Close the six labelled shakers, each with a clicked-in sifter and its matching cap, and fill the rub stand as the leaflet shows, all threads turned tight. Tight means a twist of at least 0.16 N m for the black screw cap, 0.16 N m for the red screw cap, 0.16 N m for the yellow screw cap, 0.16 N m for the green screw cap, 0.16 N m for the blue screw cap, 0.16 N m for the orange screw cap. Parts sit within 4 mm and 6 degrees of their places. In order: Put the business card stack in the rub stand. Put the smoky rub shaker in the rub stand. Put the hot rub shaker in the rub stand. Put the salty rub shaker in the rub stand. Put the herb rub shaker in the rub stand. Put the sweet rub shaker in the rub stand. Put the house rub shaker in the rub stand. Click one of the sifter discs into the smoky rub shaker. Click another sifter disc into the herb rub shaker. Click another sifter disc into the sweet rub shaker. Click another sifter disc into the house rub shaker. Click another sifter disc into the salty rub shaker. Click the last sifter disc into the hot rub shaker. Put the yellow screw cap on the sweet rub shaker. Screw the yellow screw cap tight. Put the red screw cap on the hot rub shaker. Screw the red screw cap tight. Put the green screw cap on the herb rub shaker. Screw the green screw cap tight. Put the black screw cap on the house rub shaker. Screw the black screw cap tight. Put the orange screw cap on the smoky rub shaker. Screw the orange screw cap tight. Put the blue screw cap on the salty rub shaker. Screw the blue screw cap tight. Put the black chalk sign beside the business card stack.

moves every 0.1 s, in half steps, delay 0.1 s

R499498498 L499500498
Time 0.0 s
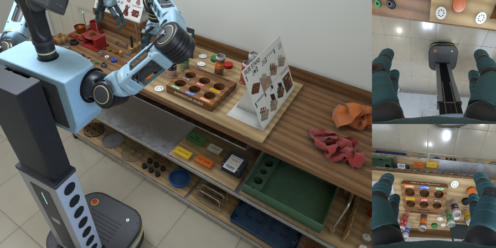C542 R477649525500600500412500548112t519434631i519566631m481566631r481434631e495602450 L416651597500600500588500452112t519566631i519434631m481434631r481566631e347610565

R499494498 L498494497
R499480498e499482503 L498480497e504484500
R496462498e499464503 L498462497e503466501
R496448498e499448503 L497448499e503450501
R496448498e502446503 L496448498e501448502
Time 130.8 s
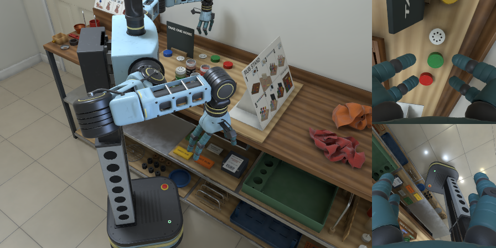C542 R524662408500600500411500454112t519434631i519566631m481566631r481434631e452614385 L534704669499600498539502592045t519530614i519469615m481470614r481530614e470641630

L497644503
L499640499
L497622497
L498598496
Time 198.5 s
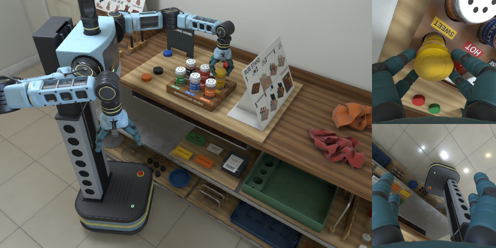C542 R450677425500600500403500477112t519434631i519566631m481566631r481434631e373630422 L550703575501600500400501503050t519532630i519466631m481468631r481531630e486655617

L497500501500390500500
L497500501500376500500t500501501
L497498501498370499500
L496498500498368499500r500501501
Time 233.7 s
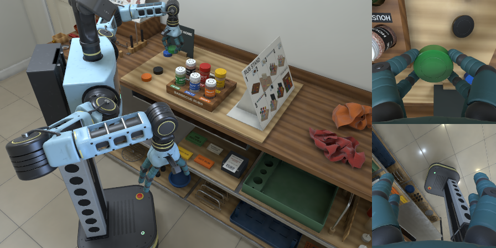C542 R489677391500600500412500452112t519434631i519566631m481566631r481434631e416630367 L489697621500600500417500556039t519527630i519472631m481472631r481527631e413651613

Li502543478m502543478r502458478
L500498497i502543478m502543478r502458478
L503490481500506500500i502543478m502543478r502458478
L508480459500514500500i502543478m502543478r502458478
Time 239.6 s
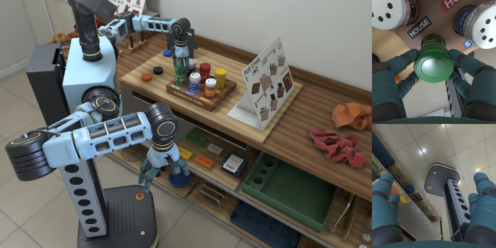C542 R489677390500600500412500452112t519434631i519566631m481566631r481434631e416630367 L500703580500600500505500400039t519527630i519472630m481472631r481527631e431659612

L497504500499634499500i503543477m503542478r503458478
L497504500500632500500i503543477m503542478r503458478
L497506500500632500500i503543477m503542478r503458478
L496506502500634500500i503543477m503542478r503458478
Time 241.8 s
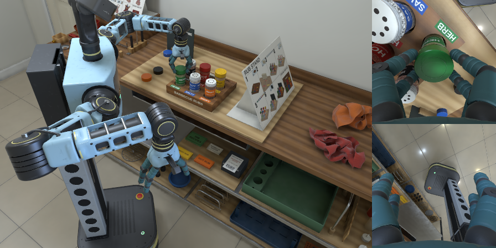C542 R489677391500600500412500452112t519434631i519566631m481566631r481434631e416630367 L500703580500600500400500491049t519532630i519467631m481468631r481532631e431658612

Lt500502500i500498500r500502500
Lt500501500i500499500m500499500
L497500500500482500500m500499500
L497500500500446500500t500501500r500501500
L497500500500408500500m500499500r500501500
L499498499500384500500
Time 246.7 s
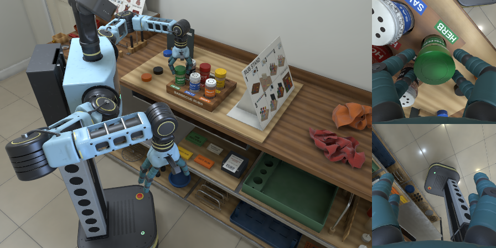C542 R489677391500600500412500452112t519434631i519566631m481566631r481434631e416630367 L499701580500600500401500489062t519540631i519462631m481462631r481538631e431657612

L472404534500412500500i500498500r500502500
L459414554500388500500
L445432575500380500500
L433452588500376500500
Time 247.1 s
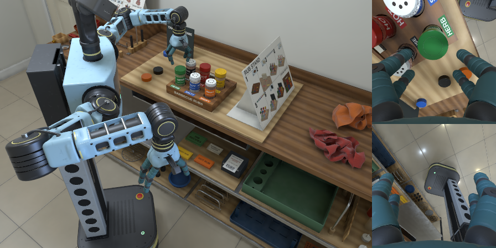C542 R489677390500600500412500452112t519434631i519566631m481566631r481434631e416630367 L495688586500600500415500448063t518540631i519460631m481460630r481540631e425653613

L427472598500376503500
L424488601500376503500
L422504603500376503500
L424518601501376501500
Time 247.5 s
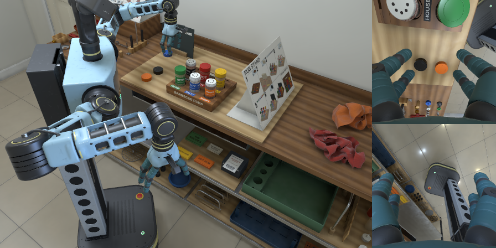C542 R489677391500600500412500452112t519434631i519566631m481566631r481434631e416630367 L485684601500600499466499406064t518540631i519460631m481460630r481540631e410649613

L426536595501376501500e410482483
L433554588501376501500
L442572575501376501500
L452590562501376501500
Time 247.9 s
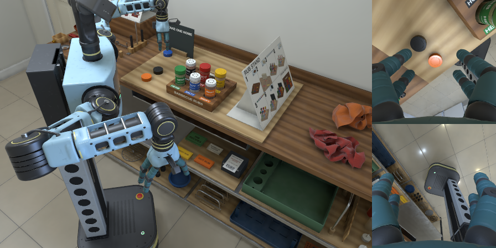C542 R489677391500600500412500452112t519434631i519566631m481566631r481434631e416630367 L474690616500600499532499405064t518540631i519460631m481460630r481540631e397646610

L462604547501376501500
L472614534503376500500
L481620523503376500500
L489620512503376500500e506504503
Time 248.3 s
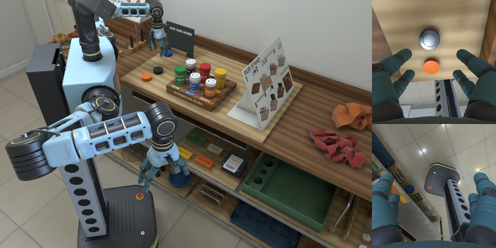C542 R489677391500600500412500452112t519434631i519566631m481566631r481434631e416630367 L468706624500600499585500447064t518540631i519460631m481460630r481540631e394645609

L493614505501390499500e516512506
L497598500501416499500
L499574499500446500500
L499544499500472500500
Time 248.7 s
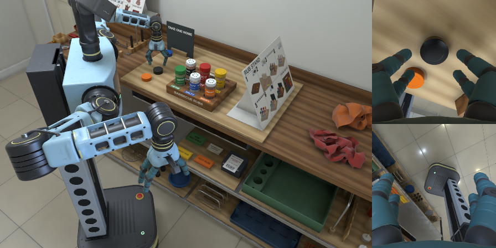C542 R489677391500600500412500452112t519434631i519566631m481566631r481434631e416630367 L467723625500600500600500501064t518540631i519460631m481460630r481540631e396646610

hold
hold
hold
L500500497
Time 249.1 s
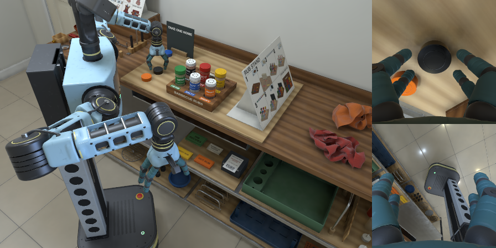C542 R489677391500600500412500452112t519434631i519566631m481566631r481434631e416630367 L467727625500600500600500509064t518540631i519460631m481460630r481540631e397647610

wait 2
Le494514500
Le490526499
Le486534498
Re501504499 Le489538498
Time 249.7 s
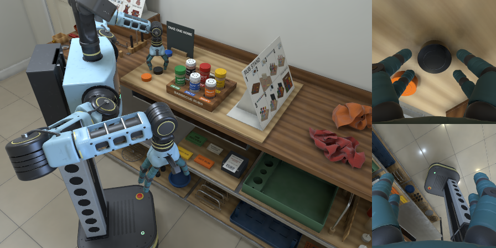C542 R489677391500600500412500452112t519434631i519566631m481566631r481434631e417630367 L467727625500600500600500509064t518540631i519460631m481460630r481540631e396649610

Re500502497 Le490538496
Le491542495
Le491540495
Le490542493
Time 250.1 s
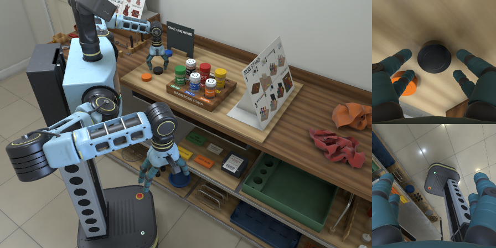C542 R489677391500600500412500452112t519434631i519566631m481566631r481434631e417630367 L467727625500600500600500509064t518540631i519460631m481460630r481540631e394656609

Le491548492
Le492552490
Le495550490
hold
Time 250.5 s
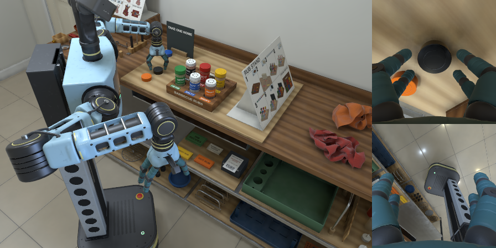C542 R489677391500600500412500452112t519434631i519566631m481566631r481434631e417630367 L467727625500600500600500509064t518540631i519460631m481460630r481540631e393663608

hold
hold
hold
hold
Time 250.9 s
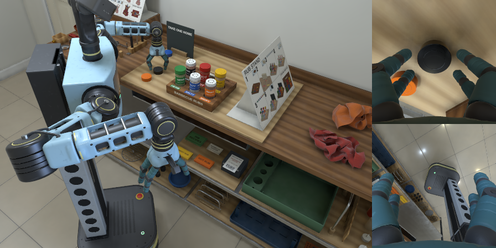C542 R489677391500600500412500452112t519434631i519566631m481566631r481434631e417630367 L467727625500600500600500509064t518540631i519460631m481460630r481540631e393665607

L500510500501500499500
L500522500
L500532500
L500532500t500494500i500506500m500507500r500494500e506486505
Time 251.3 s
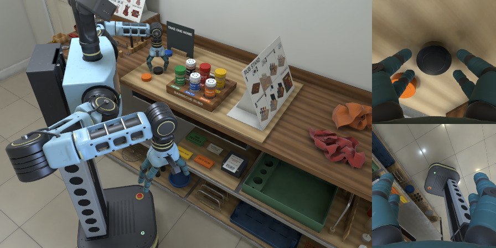C542 R489677391500600500412500452112t519434631i519566631m481566631r481434631e417630367 L467730625500600500600500509064t518540631i519460631m481460630r481540631e393665608

Re497494503 L499524499t500488500i500512500m500513500r500488500
L499512499t500488500i500512500r500488500
Lt500489500i500512500m500511500r500488500
Lt500492499i500513498m500512498r500487498
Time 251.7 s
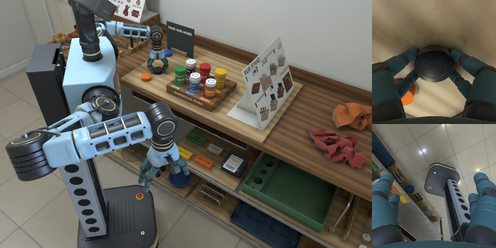C542 R489677391500600500412500452112t519434631i519566631m481566631r481434631e416630367 L467733625500600500600500509044t519529631i519470631m481470631r481530631e394663608

Lt500481494i500529490m500529490r500472490
Lt500471488i500543479m500543479r500458479
Lt500471488i500544478m500543478r500458478
L500494500500496500500r500459479
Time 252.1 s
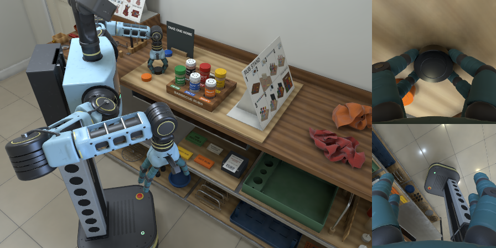C542 R489677391500600500412500452112t519434631i519566631m481566631r481434631e416630367 L467733625500600500600500509039t519527630i519471631m481472631r481527630e394663608

L500468500500482500500m500543478
L503434497500462500500t499474490e493492499
L508396494500434500500
L516372488500410500500
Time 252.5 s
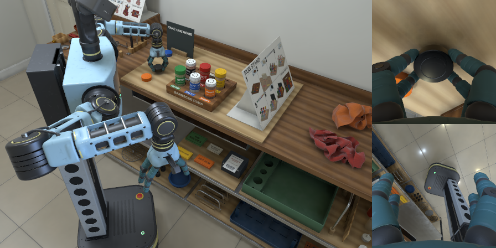C542 R489677391500600500412500452112t519434631i519566631m481566631r481434631e416630367 L468725625501600500597499525039t520526630i519471631m481472631r481527630e393663608

L532362480500394500500
L547362472499388501500
L568376462499386501500
L586392451499384501500
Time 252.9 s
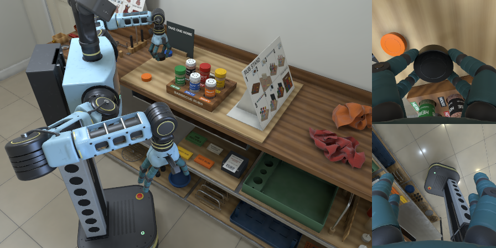C542 R489677391500600500412500452112t519434631i519566631m481566631r481434631e416630367 L476702620501600501561499579039t520526630i519471631m481472631r481527630e398659610

L603414440499384501500
L617434434500384500500
L627454429500384500500e622430503
L630472426499384499500e626432493
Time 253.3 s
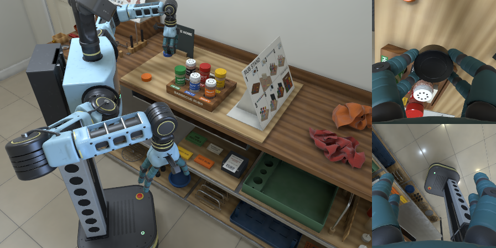C542 R489677391500600500412500452112t519434631i519566631m481566631r481434631e416630367 L491693612500600501511499599039t520526630i519471631m481472631r481527630e416649613

L624490429500382497500e621440483
L613508435500386497500e612450475
L584530452500400497500e581476479
L552544469500418497500e552490485
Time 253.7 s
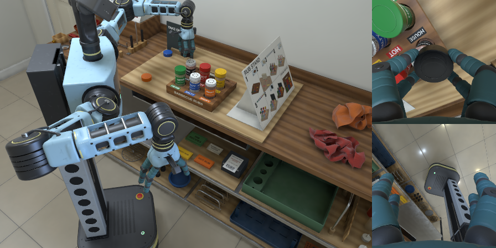C542 R489677391500600500412500452112t519434631i519566631m481566631r481434631e416629367 L511694601499600501446499584039t520526630i519471631m481472631r481527630e434640610

L525538485500448497500e525502493
L507524495500472497500
L500510500
hold
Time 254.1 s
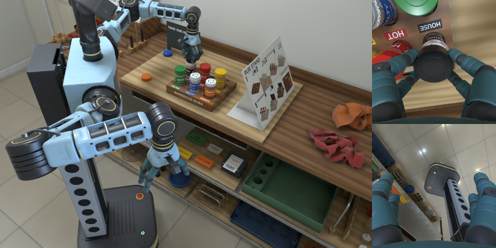C542 R489677391500600500412500452112t519434631i519566631m481566631r481434631e416630367 L513698600500600501433499574039t520526630i519471631m481472631r481527630e437640609

hold
hold
L499506501i501543478m501543478r501460480
L499514501
L497518503i501543478m501543478r501460480
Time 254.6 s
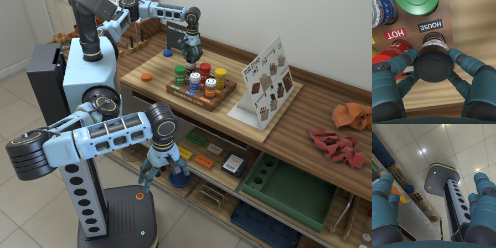C542 R489677391500600500412500452112t519434631i519566631m481566631r481434631e416630367 L513699600500600501433500574039t520526630i519471631m481472631r481527630e437641609

L499520501i501543478m501543478r501460480
L497520500i501543478m501543478r501460480
L497520500500504500500i501543478m501543478r501460480
L499514499500522500500i501543478m501543478r501460480
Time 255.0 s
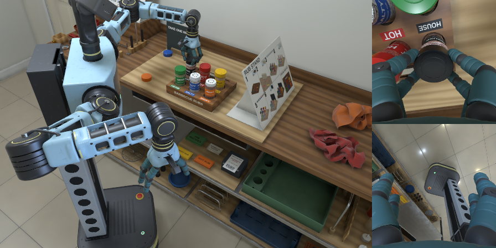C542 R489677391500600500412500452112t519434631i519566631m481566631r481434631e416630367 L513702600500600501433500574039t520526630i519471631m481472631r481527630e438642610

L499508499500546500500i501543478m501543478r501460480
L500506500500578500500i501543478m501543478r501460480
L499506501500604500500i502543478m501543478r502460480
L499506501500622500500i502543478m502543478r502460480
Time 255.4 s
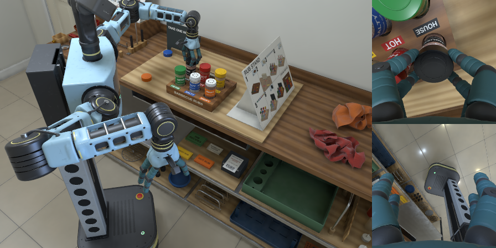C542 R489677390500600500412500452112t519434631i519566631m481566631r481434631e416630367 L513702600500600500461500592039t520527630i519471631m481472631r481527630e438642610

L499506501500630500500i502543478m502543478r502460480e500500500
L500506500500632500500i502543478m502543478r502460480
L500506500501632499500i502543478m502543478r502460480
L499506499501634499500i502543478m502543478r502460480
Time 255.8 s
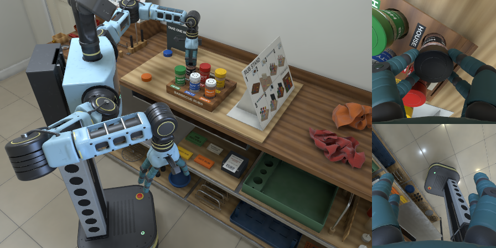C542 R489677390500600500412500452112t519434631i519566631m481566631r481434631e416629367 L513703600501600500529500596039t520527630i519471631m481472631r481527630e438643610

L499506499501634499500t498474490i502543478m502543478r502460480
L499506499501634499500i502543478m502543478r502460480
L497506500500634500500i502543478m502543478r502460480e500502500
L497506500500634500500i502543478m502542478r502460480
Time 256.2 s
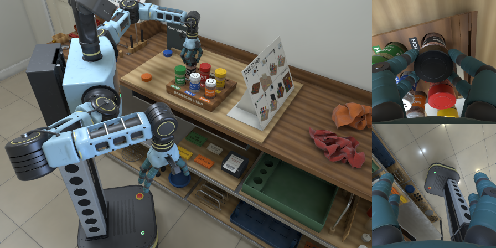C542 R489677390500600500412500452112t519434631i519566631m481566631r481434631e416629367 L514703600501600499589500545039t519527630i519472631m481472631r481527630e437643610

L497506500501634499500i502543478m502542478r502460480
L497506500501634499500i502543478m502542478r502460480
L497506500501632499500i502543478m502542478r502460480e500500500
L497506500500632500500i502543478m502542478r502460480
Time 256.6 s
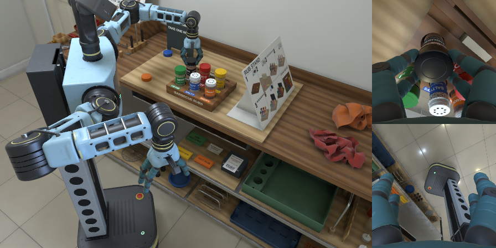C542 R489677390500600500412500452112t519434631i519566631m481566631r481434631e416629367 L514703600500600500599499484039t519527630i519472631m481472630r481527630e438644610

L497506500500634500500i502543478m502542478r502460480
L497506500500634500500i502543478m502542478r502460480
L496506502500634500500i502543478m502542478r502460480
L496506502499634499500i502543478m502542478r502460480
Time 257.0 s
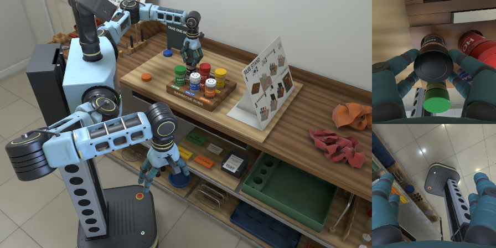C542 R489677390500600500412500452112t519434631i519566631m481566631r481434631e416630367 L514703600500600500556500417039t519527630i519472631m481472630r481527630e438644610

L496506502499634499500i502543478m502542478r502460480e496502502
L496506502499634499500i502543478m502542478r502460480
L496506502500632500500i502543478m502542478r502460480
L496506502500632500500i502543478m502542478r502460480
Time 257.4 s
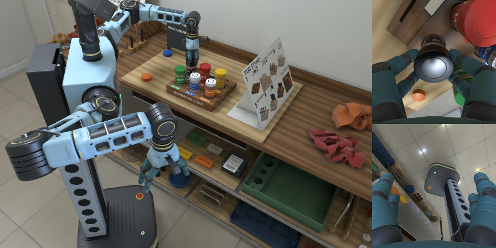C542 R489677390500600500412500452112t519434631i519566631m481566631r481434631e416629367 L514703600500600500497500400039t519527630i519472631m481472630r481527630e438644610

L496506502500634500500i502543478m502542478r502460480
L496506502500634500500i502543477m502542477r502460480e500500500
L496506502499630501500i502543477m502542477r502460480
L496506502499616501500i502543477m502542477r502460480
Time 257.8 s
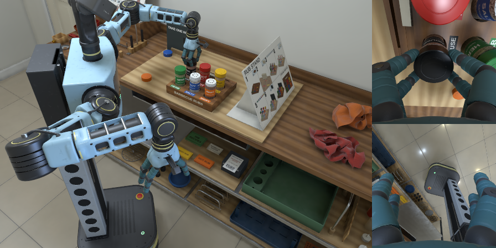C542 R489677390500600500412500452112t519434631i519566631m481566631r481434631e416630367 L513703600500600501432501426039t519527630i519472630m481472630r481527630e438644610

L496506502499594501500i502542478m502542478r502460480
L496506502500562500500i502542478m502542478r502460480
L496506502500534500500i502542478m502542478r502460480
Li502542478m502542478r502460480
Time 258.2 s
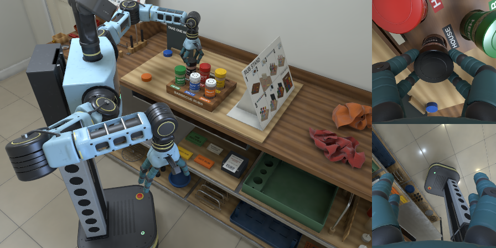C542 R489677390500600500412500452112t519434631i519566631m481566631r481434631e416630367 L513703600500600501408501460039t519527630i519472630m481472630r481527630e438645610

Li502542478m502542478r502460480
Li502542478m502542478r502460480
Li502542478m502542478r502460480
Li502542478m502542478r502460480
L496502502i502542478m502542477r502460480
L496500502t499480494i502534486m502534486r502468488
L496498502t500493498i501512497m501512497r501489497
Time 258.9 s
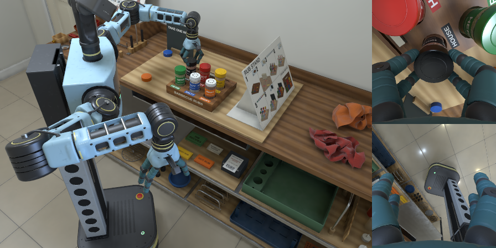C542 R489677390500600500412500452112t519434631i519566631m481566631r481434631e416630367 L513703600500600501408501462039t519527630i519472630m481472630r481527630e437645610

Lt500501500i500499500m500499500r500501500
Lt500503500i500497500m500497500r500503500
Lt500504500i500496500m500496500r500503500
hold
Lr500502500
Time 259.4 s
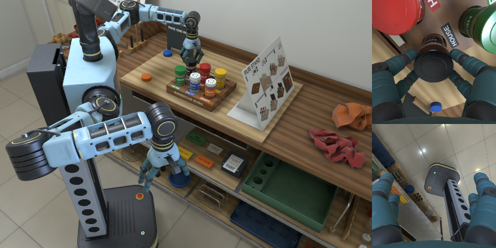C542 R489677391500600500412500452112t519434631i519566631m481566631r481434631e416630367 L513703600500600500408500462047t519531630i519468630m481468630r481531631e437645610

hold
L499500499500494500500
L499500499500460500500
L499500499500422500500
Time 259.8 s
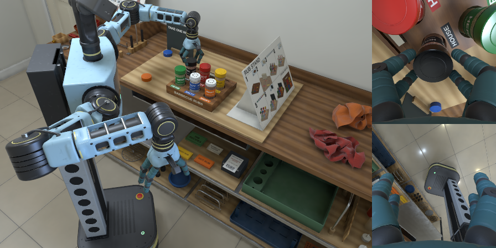C542 R489677391500600500412500452112t519434631i519566631m481566631r481434631e416630367 L513703600500600500410500457050t519532630i519466630m481467630r481532631e437645610

L497498500500390500500e501492499
L497498500500376500500r500501500
L499498499500370500500
L499500499500368500500
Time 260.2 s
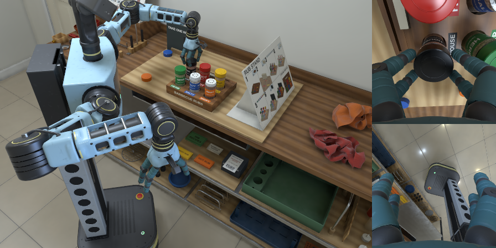C542 R489677391500600500412500452112t519434631i519566631m481566631r481434631e416630367 L513703600500600500451500413050t519532630i519466630m481467630r481532631e438644610

L499500499500368500500t499501501m500499501r500501501
L499500499500368500500
L499498499500368500500
L499498499500374500500t500495500i500504501m500505500r500495500e501492499
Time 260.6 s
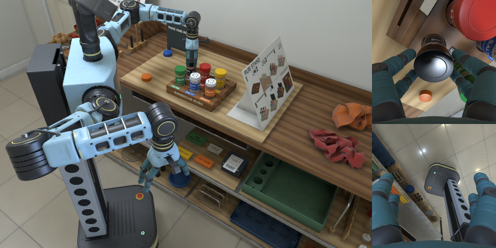C542 R489677391500600500412500452112t519434631i519566631m481566631r481434631e416630367 L513703600500600500529500404051t518533631i519467630m481466631r481533631e438644610

L497498500500406500500t500495500
Lt500495500i500505501m500505500r500495500
L497500500t500501500i500499500m500501500r500495500
Lt500494499i500510498m500510498r500490498
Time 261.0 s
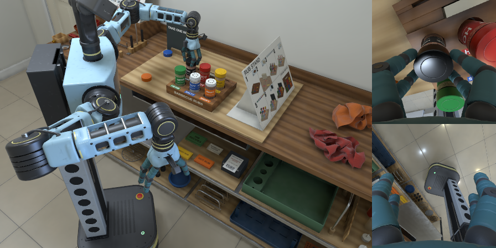C542 R489677391500600500412500452112t519434631i519566631m481566631r481434631e416630367 L513703600500600499558500418046t518530631i519468632m481469631r481530632e438643610

Lt500482495i500528491m500528491r500473491
Lt500471489i500543480m500543480r500459480
Lt500470487i500545477m500544477r500456476
L499498499501506499500t500471488r500457477
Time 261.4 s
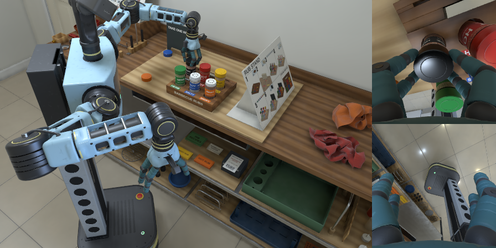C542 R489677391500600500412500452112t519434631i519566631m481566631r481434631e416630367 L513703600500600500558500419041t519527630i519471631m481472631r481527631e438643610

L499502499501540499500
L499506499499578499500t499472489i500545477r500458478
L497508500499610499500
L497512500499626499500
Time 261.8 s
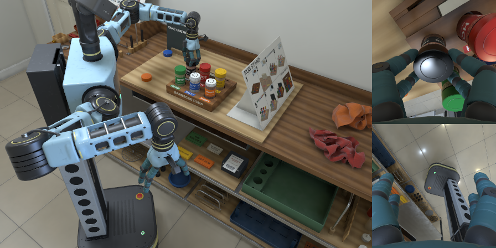C542 R489677391500600500412500452112t519434631i519566631m481566631r481434631e416630367 L513703600500600500530500405040t520527630i519471631m481472631r481526631e438644610

L499514501500632500500
L499516501500632500500
L499516501500632500500e503504500
L499516501499632501500
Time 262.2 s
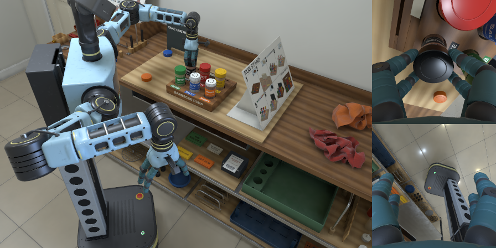C542 R489677390500600500412500452112t519434631i519566631m481566631r481434631e416630367 L513704600500600501461501408040t520527630i519471631m481472631r481526630e438645610

L499516501499634501500
L499516501499628501500
L497516500499594501500
L497514500499556501500
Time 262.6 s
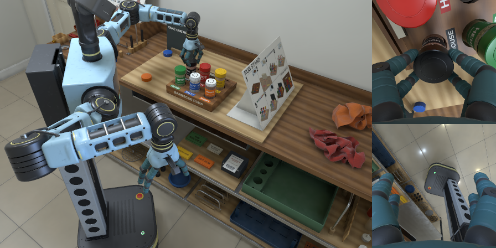C542 R489677390500600500412500452112t519434631i519566631m481566631r481434631e416630367 L513704600501600500412501452040t520527630i519471631m481473630r481526630e438645610

hold
hold
hold
hold
